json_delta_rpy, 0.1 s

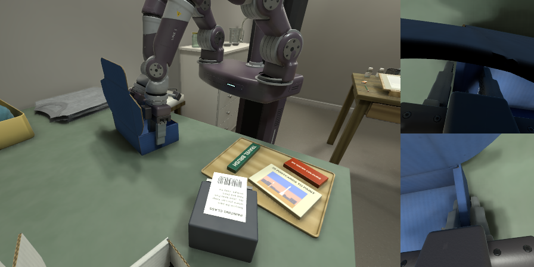R 515 -131 25, 58 6 -81, 11 -99 1, 13. L 474 73 38, 11 2 -99, 10 -99 0, 42. Base. Camera 664 596 379, -50 -70 -52, -82 57 2

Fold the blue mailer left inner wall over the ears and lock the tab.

{"right": {"grip": 0.07}, "left": {"position": {"x": -0.2, "y": 2.3, "z": 0.9}, "rotation": {"roll": 2.3, "pitch": 0.3, "yaw": 0.0}, "grip": 0.02}}
